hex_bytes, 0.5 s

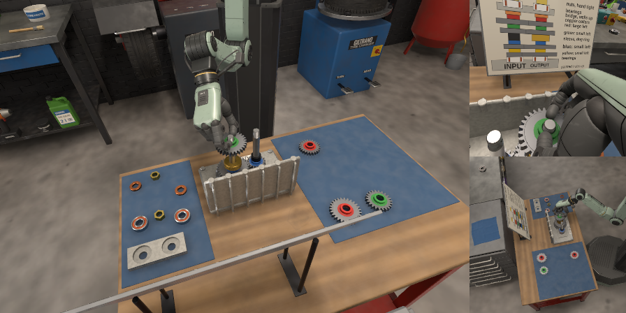R -37 490 552, 39 91 -11, -31 2 -95, 13, tips 23 33 129, 25 77 132, 8 54 76, -13 51 68. Base. Camera 666, -4 70 71, 100 6 0

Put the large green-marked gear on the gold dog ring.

6E0805A83800800800FFF800800800800800800800800800800800800800800800
